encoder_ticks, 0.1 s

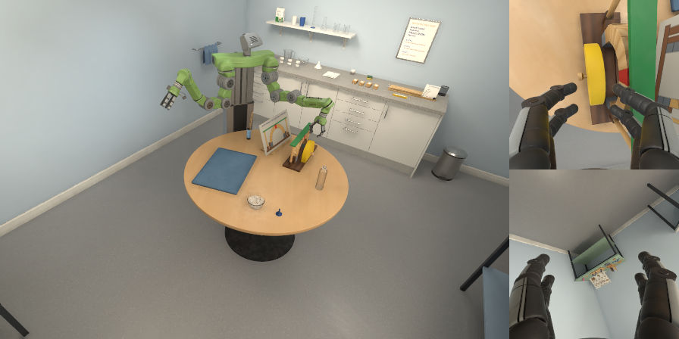R joints 70 10 79 63 128 138 66, 267 -712 479, 24 -66 -71, 94 -3 34, 126, tips 18 -74 147, 18 74 147, -18 74 147, -18 -74 147. L joints 23 37 56 11 67 -140 65, 608 363 237, 0 -23 -97, -87 -48 12, 51, tips 19 34 146, 18 -33 147, -18 -33 146, -18 33 146. Torso joints 696. Base. Camera 2125 -958 1332, -70 37 -61, 43 90 6
2850,2167,2951,2767,3501,3623,2803,126,18,-74,147,18,74,147,-18,74,147,-18,-74,147,2311,2471,2684,2173,2814,452,2782,51,19,34,146,18,-33,147,-18,-33,146,-18,33,146,696,0,0,2048

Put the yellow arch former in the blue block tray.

2850,2167,2951,2767,3501,3622,2803,126,18,-74,147,18,74,147,-18,74,147,-18,-74,147,2348,2516,2604,2143,2878,491,2745,51,19,35,146,18,-33,147,-18,-33,146,-18,34,146,697,0,0,2048
